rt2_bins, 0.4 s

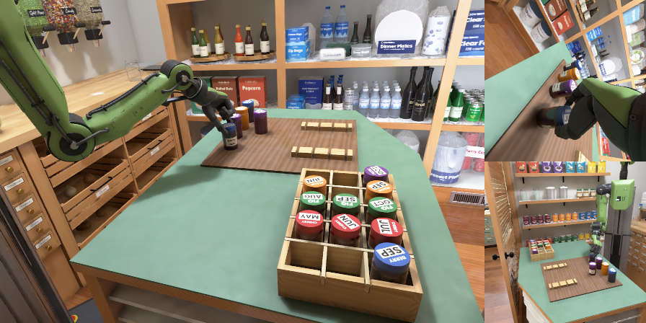R 539 -148 975, 28 -38 -88, 80 60 0, 24, tips 15 19 124, 15 72 125, 7 44 71, -10 40 63. Base. Camera 115 -877 1293, 48 75 -46, 82 -57 -8

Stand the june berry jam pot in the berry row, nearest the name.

0 123 115 160 128 129 120 231 128 128 128 128 128 127 128 128 126 128 128 126 128 128 128
